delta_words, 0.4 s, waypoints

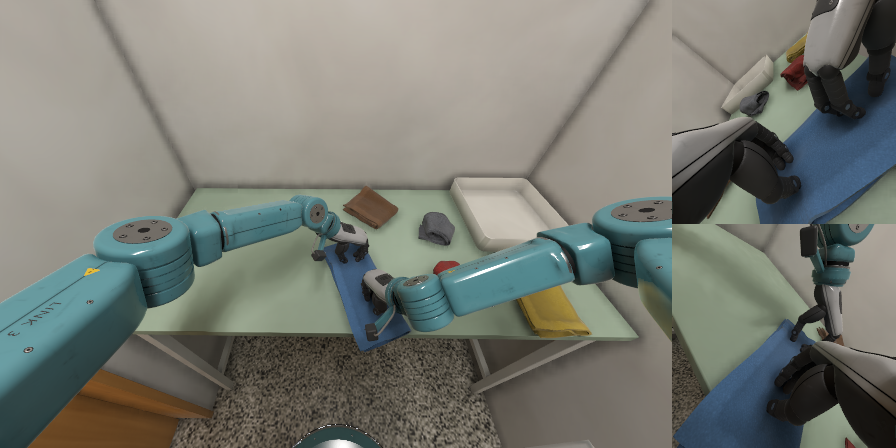R 89 545 265, 0 100 -1, -32 1 95, 20, tips 15 29 124, 22 64 125, 4 64 125. L 43 546 396, 0 100 0, -95 0 -32, 19, tips 15 -29 124, 21 -64 125, 4 -64 125. Base. Head -5 46. Camera 1366, 0 72 69, 100 0 0

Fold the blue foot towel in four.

R left 2 down 1 near 6 cw 8 open 1t500499500i499501499m501501500 L right 19 down 3 near 3 cw 8 close 19t501488498i499508497m500505498
